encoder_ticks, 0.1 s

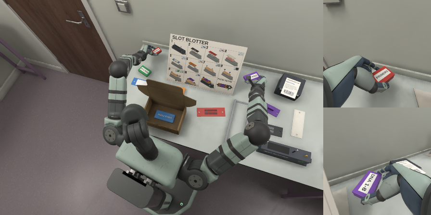R joints 131 28 16 85 7 8 30, 702 -274 115, 50 53 -68, 73 -68 0, 52, tips 12 -4 105, 13 83 105, 5 38 53, -9 36 47. L joints 128 15 -20 86 -24 17 50, 678 351 78, 56 -53 -64, -68 -73 1, 25, tips 13 -12 104, 13 -63 105, 5 -37 53, -9 -35 47. Torso joints 700. Base. Camera -45 -212 1184, 31 28 -91, 47 -88 -11
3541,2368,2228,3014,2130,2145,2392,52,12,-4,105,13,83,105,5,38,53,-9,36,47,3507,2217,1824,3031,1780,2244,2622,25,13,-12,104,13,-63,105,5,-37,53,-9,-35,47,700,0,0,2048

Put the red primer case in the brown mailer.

3633,2368,2229,3120,2180,2167,2418,36,13,19,106,13,61,107,5,38,53,-9,36,47,3506,2218,1824,3030,1780,2243,2622,10,14,-22,104,14,-52,103,5,-37,54,-9,-35,47,700,0,0,2048
